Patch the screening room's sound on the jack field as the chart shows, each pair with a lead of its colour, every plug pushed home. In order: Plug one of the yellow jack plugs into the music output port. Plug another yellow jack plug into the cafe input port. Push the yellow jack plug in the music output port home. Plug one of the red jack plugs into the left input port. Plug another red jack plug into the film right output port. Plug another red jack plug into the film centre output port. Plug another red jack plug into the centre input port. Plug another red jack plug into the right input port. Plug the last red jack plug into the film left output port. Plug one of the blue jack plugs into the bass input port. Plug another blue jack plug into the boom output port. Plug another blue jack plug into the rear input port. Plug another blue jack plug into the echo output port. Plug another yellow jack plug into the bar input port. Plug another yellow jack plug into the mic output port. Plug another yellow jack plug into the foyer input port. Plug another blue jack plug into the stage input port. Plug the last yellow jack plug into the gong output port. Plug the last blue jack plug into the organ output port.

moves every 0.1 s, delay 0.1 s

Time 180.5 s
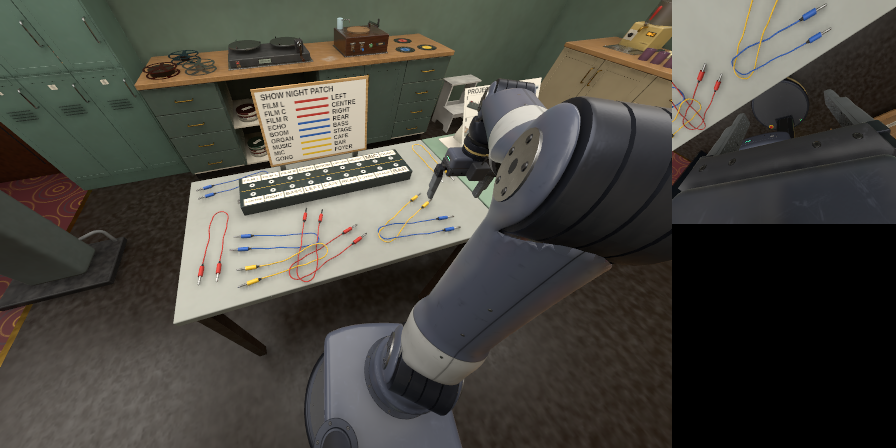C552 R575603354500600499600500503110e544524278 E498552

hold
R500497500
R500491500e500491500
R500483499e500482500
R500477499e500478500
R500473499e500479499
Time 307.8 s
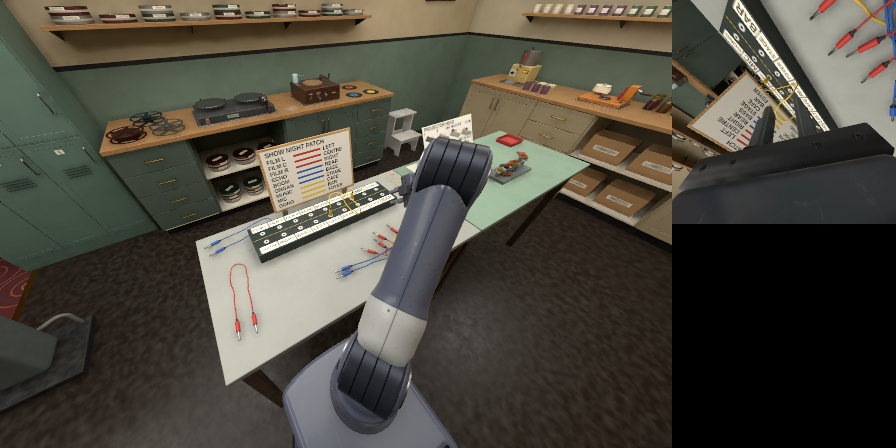C545 R553636418456572554501560420029e545546324 E469545

R513542481481521523500
R510545483481520523500
R508547486482519522500
R506546489484517520500
R504536493488512514500
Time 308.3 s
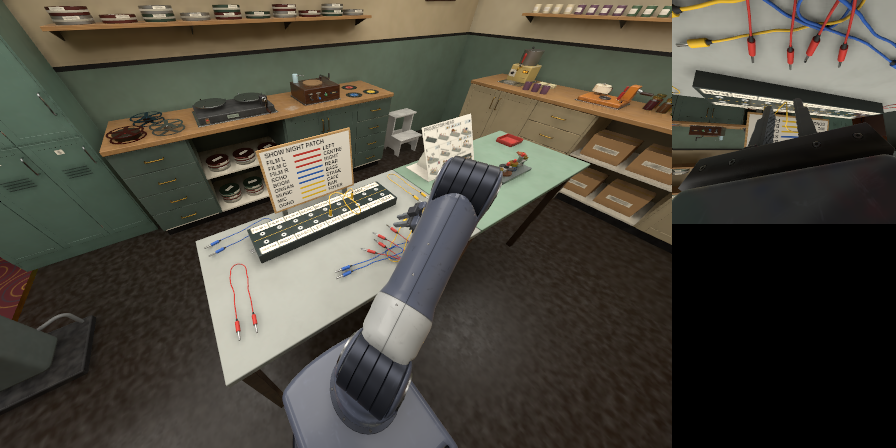C545 R560662407444567548446514417029e560562332 E469545

R502525495492507509500
R500512497
R500504499499501501500
hold
hold
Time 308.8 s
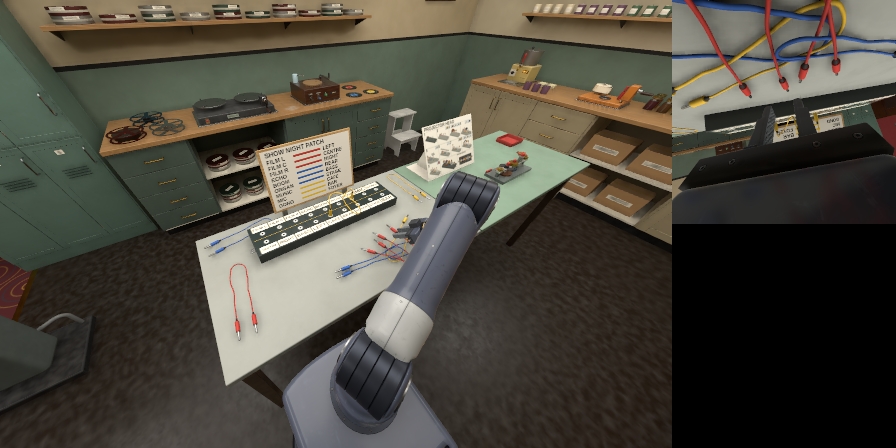C545 R561672406440565547437498422029e563568334 E469545

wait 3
R498499500
hold
hold
R498500500500500500497
R494502503
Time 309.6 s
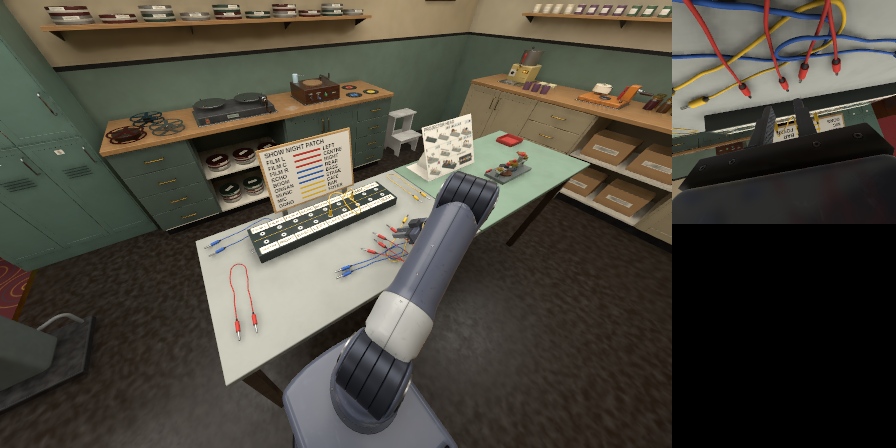C545 R560671406440565547437499422027e563568335 E469545

R489505507
R482511511501499500500
R478516514
R479520514500499500500
R483523511
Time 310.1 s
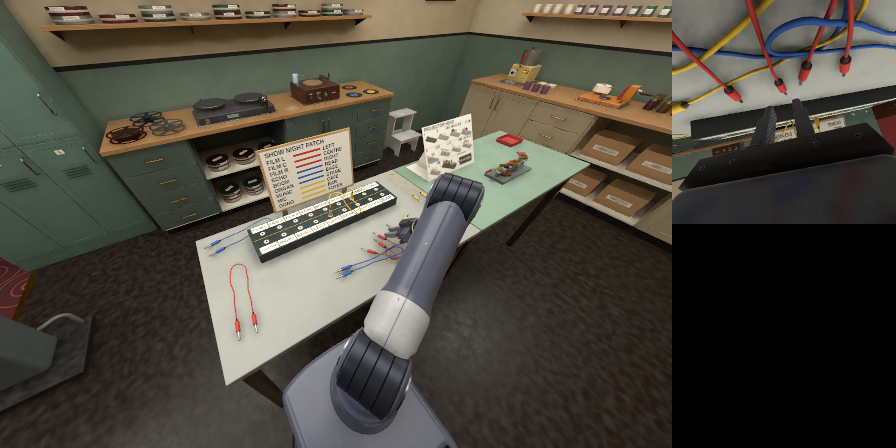C545 R551679412439565546439499421026e559573341 E469545

R489520507
R493516504
R497510501
R499505500
hold
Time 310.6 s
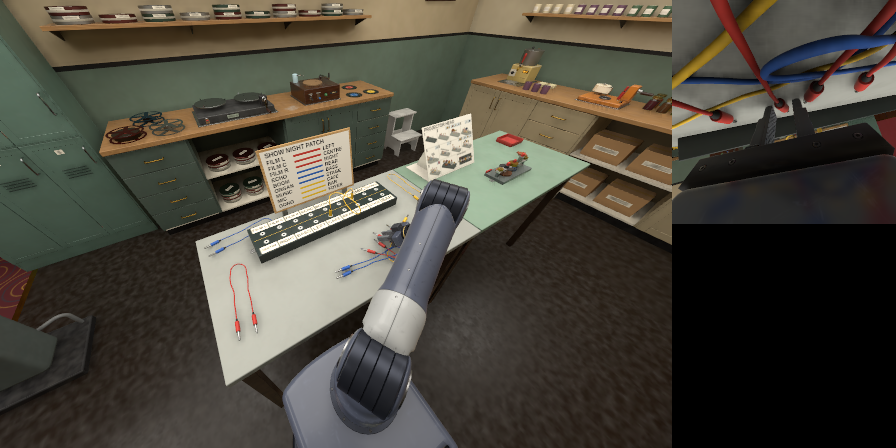C545 R548687414439565546439499421026e558579344 E469545

hold
R500499499500500500474
hold
hold
hold
hold
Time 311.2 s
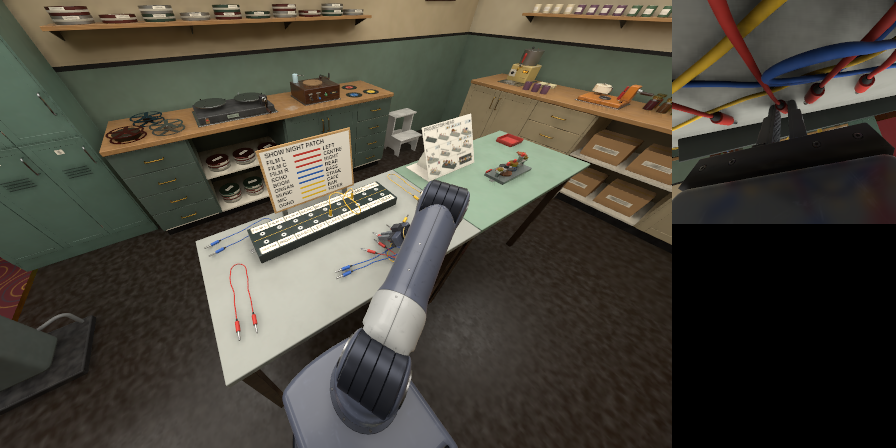C545 R548687414439565546439499421013e558579344 E469545

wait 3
R501493499
R501485497
R496477491501497498500
R489472486503493496500
R475476478504489494500
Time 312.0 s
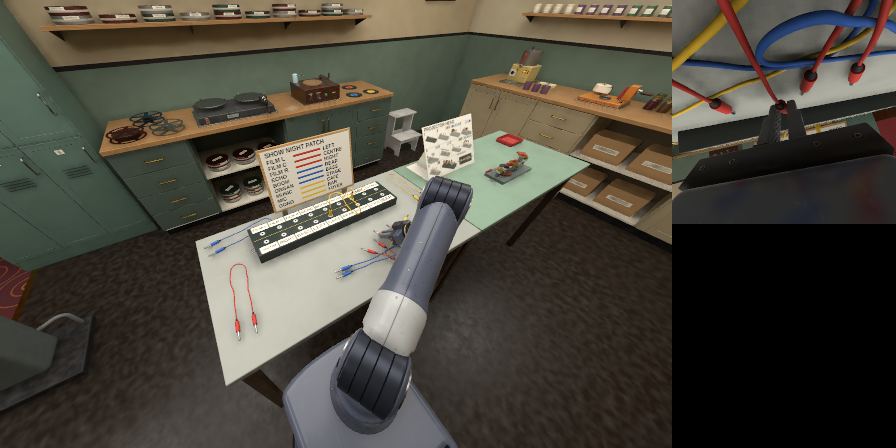C545 R547679412439565545441501419012e556571341 E469545

R463482472504486493500
R455488468504484493500
R454492466503484494500
R452494465503483495500
R451495465503483495500
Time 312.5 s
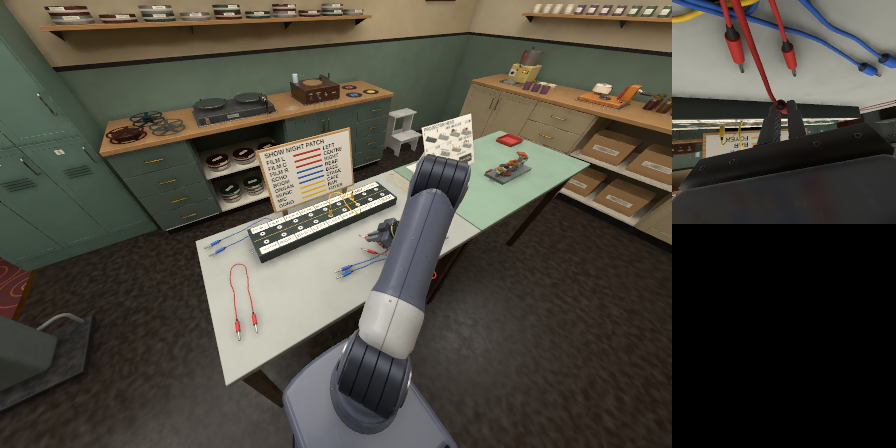C545 R526672396437570534465513407012e544557336 E469545

R452496465503482496500
R452497465503481496500
R451498465504480496500
R452498467505479496500
R452498469506477496500
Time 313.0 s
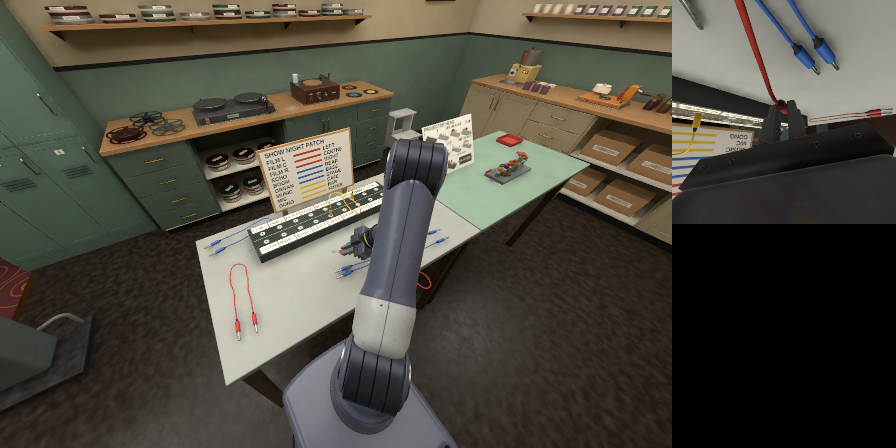C545 R502670379434573517498521402012e532550334 E469545

R450499470509474496500
R452499474512473496500
R454498478514471496500
R462496488518471495500
R471493499521472496500
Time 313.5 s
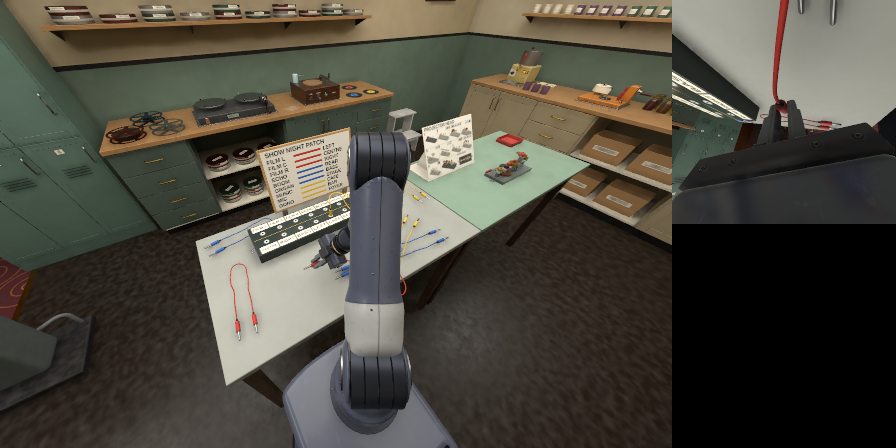C545 R474670363438578499550539423012e511545330 E469545

R481489510524474496500
R489487520526475496500
R495487529527476495500
R499488537528477494500
R503490543528478492500
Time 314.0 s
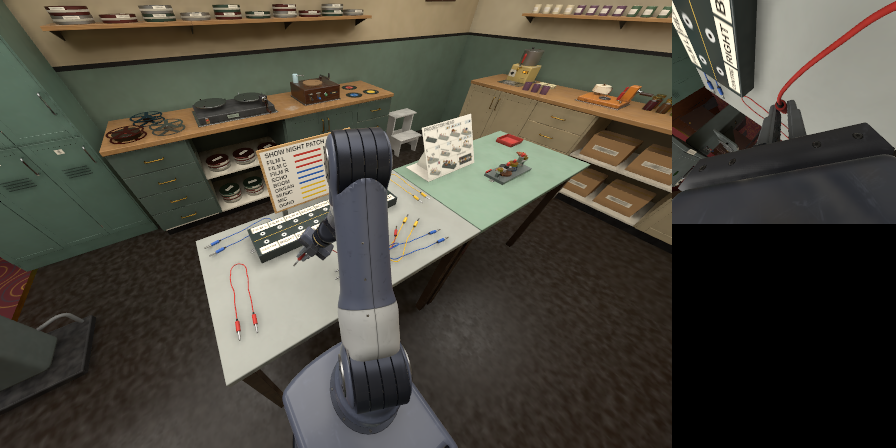C545 R466665372443582507578556474012e507542327 E469545

R507492549529479491500
R510494552528480490500
R512495555527480488500
R513496557527480487500
R514498556526481486500
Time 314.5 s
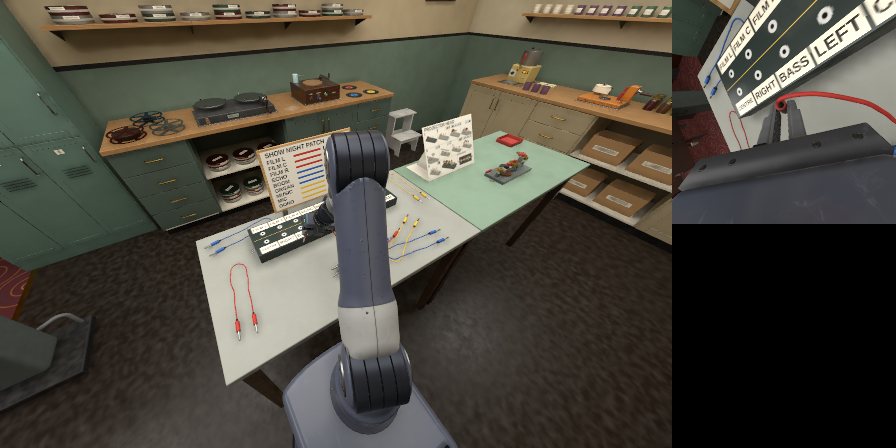C545 R470661399451582528585539535013e507545331 E469545

R513501553523484487500
R510504547518488489500
R507507534511494493500
R504508521506498497500
R502506509
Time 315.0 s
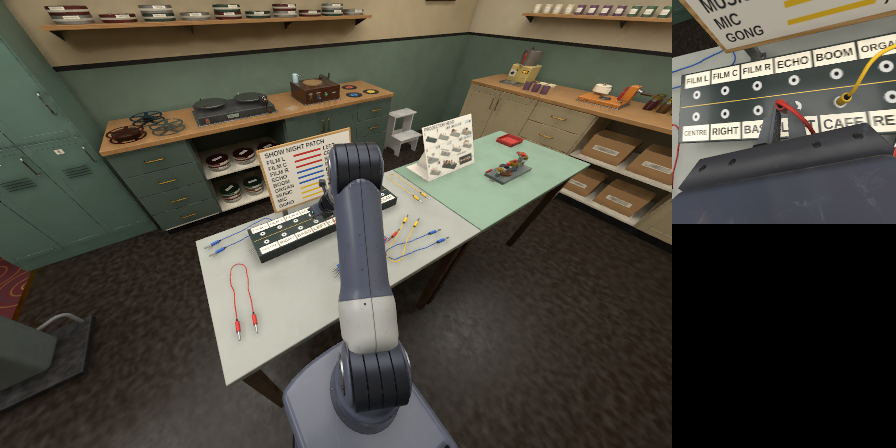C545 R476663426458578546575502566013e508556341 E469545

hold
R501501499
hold
hold
hold
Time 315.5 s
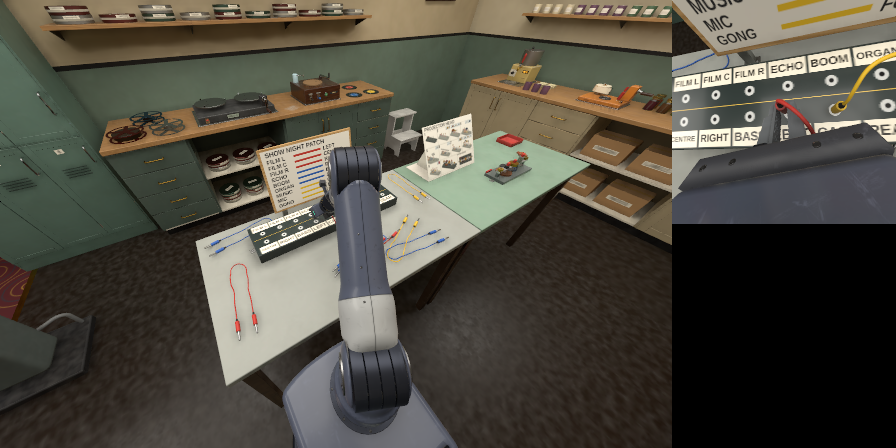C545 R476665428458578547575501566013e508557342 E469545

hold
hold
R501499498
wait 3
R501500499501500500500
R502502499
R502503499501500500500
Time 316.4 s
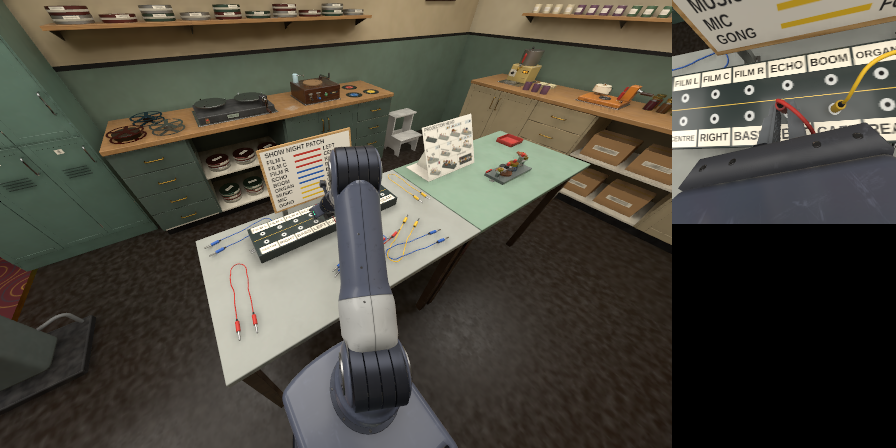C545 R476665428458577547575501566013e508557342 E469545

R501504499
R500505499
R500505499
R500505499
R500504499
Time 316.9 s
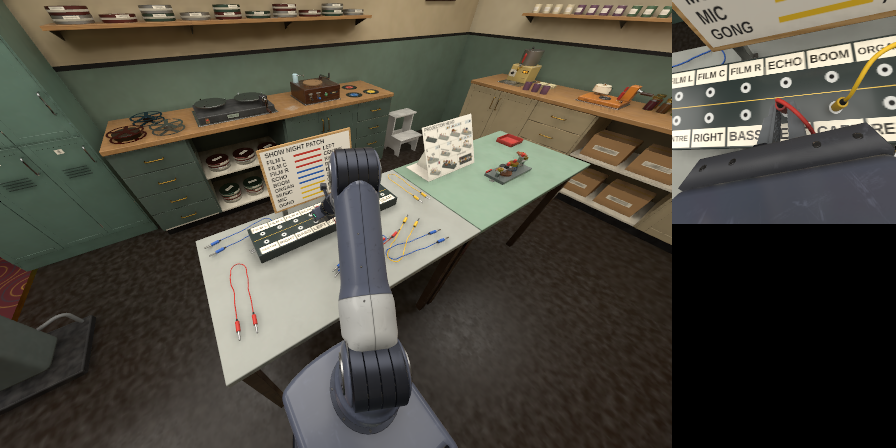C545 R477668427458577548575500566013e508558343 E469545

R500505499
R500506499
R500507499
R500507499
R500506499
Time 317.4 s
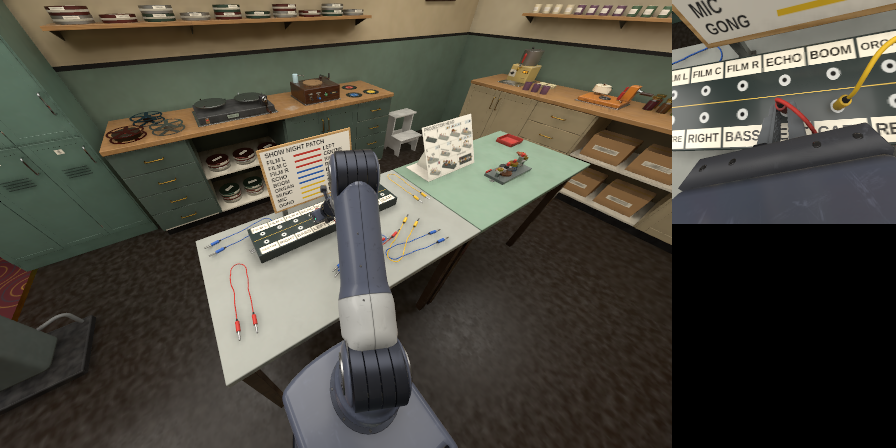C545 R476670428458577548576500566013e508560345 E469545

R500508499
R500510499
R500512499
R500513499
R500515499
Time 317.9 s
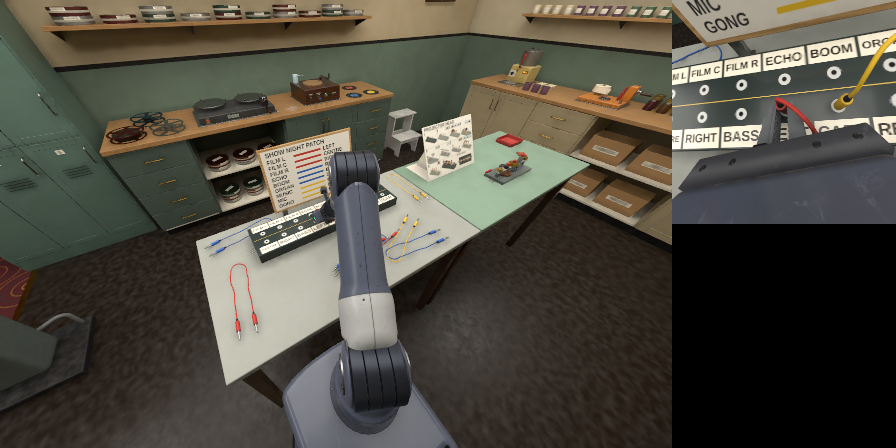C545 R476673428458577548575500566013e508562346 E469545

R500512499
R500511499
R500512499
R500510499
R500508499
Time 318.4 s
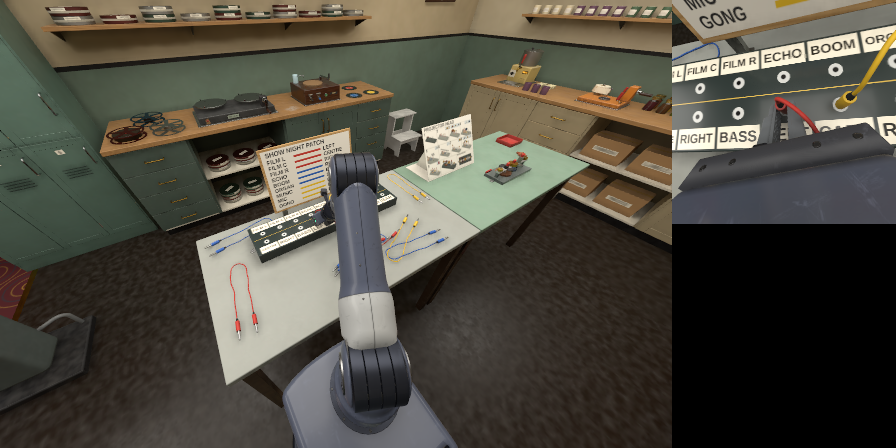C545 R476674428457576549575500566012e507563347 E469545

R500505499
R500503499
R500500499
R500499499
hold
